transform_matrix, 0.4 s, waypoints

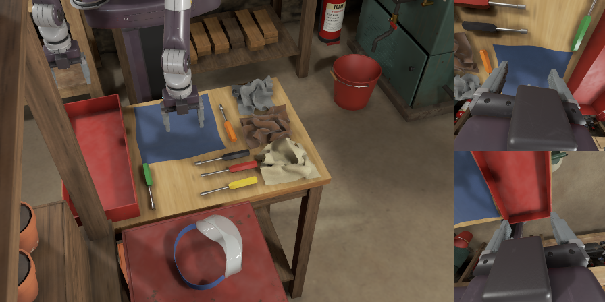R 304 -289 1004, -1 0 -100, 0 -100 0, 85. L 493 7 928, 0 0 -100, -9 -100 0, 86. Base. Camera 1478 -89 1874, -66 15 -74, 25 97 -3
right matrix: 1.000 0.000 -0.005 0.304 0.000 -1.000 0.001 -0.289 -0.005 -0.001 -1.000 1.004; gripper: 0.085
left matrix: 0.996 -0.093 -0.002 0.493 -0.093 -0.996 0.003 0.007 -0.002 -0.002 -1.000 0.928; gripper: 0.086
base: 0.000 0.000 0.000

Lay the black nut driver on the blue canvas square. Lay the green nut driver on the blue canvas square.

right matrix: 1.000 -0.001 -0.001 0.346 -0.001 -1.000 0.005 -0.262 -0.001 -0.005 -1.000 0.987; gripper: 0.079
left matrix: 0.943 -0.332 -0.004 0.503 -0.332 -0.943 0.004 0.026 -0.005 -0.002 -1.000 0.921; gripper: 0.081
